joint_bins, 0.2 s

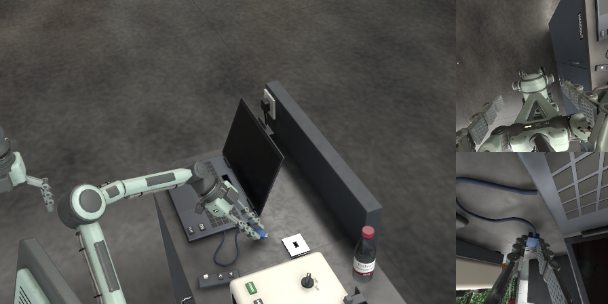R joints 131 -9 125 95 4 51 90, 423 -588 40, -32 -55 -77, 78 -61 11, 21. L joints 159 4 -118 67 -21 105 -125, 406 -37 313, 0 0 -100, 0 -100 0, 116. Torso joints 195. Camera -595 -290 1204, 75 -18 -64, -29 -96 -7

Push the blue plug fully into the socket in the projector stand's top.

127 118 119 139 143 119 155 0 128 128 128 128 128 128 128 255 128
